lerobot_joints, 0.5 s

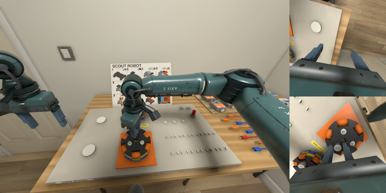R joints 100 14 -92 102 -81 88 -157, 384 13 88, 0 0 -100, -90 43 1, 30. L joints 109 71 -90 114 -77 104 -134, 385 323 158, 0 0 -100, -1 100 0, 90. Torso joints 296. Base. Head -4 32. Camera 119 -6 426, 84 -6 -53, -7 -100 0
{"right_j1.pos": 99.6, "right_j2.pos": 14.3, "right_j3.pos": -92.0, "right_j4.pos": 101.8, "right_j5.pos": -80.6, "right_j6.pos": 88.3, "right_j7.pos": -157.4, "right_grip.pos": 27, "left_j1.pos": 108.6, "left_j2.pos": 70.6, "left_j3.pos": -89.5, "left_j4.pos": 114.1, "left_j5.pos": -77.0, "left_j6.pos": 103.7, "left_j7.pos": -134.2, "left_grip.pos": 82, "t1.pos": 296.3, "forward.pos": 0.0, "left.pos": 0.0, "turn_left.pos": 0.0, "pan.pos": -4.0, "tilt.pos": 32.1}

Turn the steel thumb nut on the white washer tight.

{"right_j1.pos": 102.6, "right_j2.pos": 13.9, "right_j3.pos": -95.1, "right_j4.pos": 101.6, "right_j5.pos": -78.2, "right_j6.pos": 85.7, "right_j7.pos": -106.9, "right_grip.pos": 0, "left_j1.pos": 108.7, "left_j2.pos": 70.5, "left_j3.pos": -89.5, "left_j4.pos": 114.0, "left_j5.pos": -76.9, "left_j6.pos": 103.8, "left_j7.pos": -134.2, "left_grip.pos": 82, "t1.pos": 294.8, "forward.pos": -0.2, "left.pos": 0.0, "turn_left.pos": 0.0, "pan.pos": -3.9, "tilt.pos": 32.3}
